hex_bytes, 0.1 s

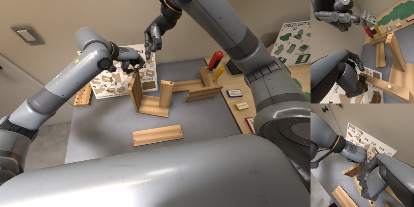R -20 305 357, -18 77 -61, -45 48 75, 0, tips 23 43 81, 23 47 124, 6 44 75, -13 40 67. L -95 422 399, 7 100 7, -77 9 -63, 5, tips 17 -31 108, 25 -61 109, 6 -44 75, -13 -40 67. Base. Head -9 62. Camera 698, 0 89 46, 100 0 0

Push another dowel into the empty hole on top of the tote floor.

800800800800800800FFF80080080080080080080080080080080080080080A79A7D7805800F39800800800800800800800800800800800800800800800800800
